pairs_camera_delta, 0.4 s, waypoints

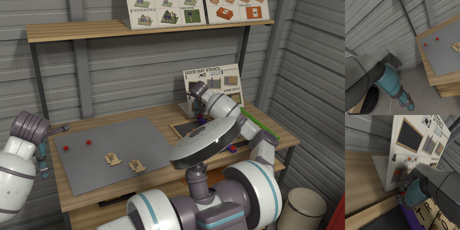R 164 -8 1875, -6 85 53, 41 -47 78, 16, tips 31 43 152, 30 78 154, 6 80 154. L -471 170 1042, -6 85 52, 66 43 -62, 119, tips 21 14 152, 30 -130 154, 6 -130 154. Base. Camera 1021, 6 -85 -53

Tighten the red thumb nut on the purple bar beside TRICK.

R: position x=+4 y=+1 z=-1 grip=+17 thumb thumb_x=-10 thumb_y=-11 thumb_z=+2 index index_x=+0 index_y=+6 index_z=+1 middle middle_x=+0 middle_y=+6 middle_z=+1 | L: position x=+1 y=+0 z=-1 rotation rx=+0.0 ry=+0.0 rz=+0.1 | base forward=+0 left=+0 turn_left=-0.1
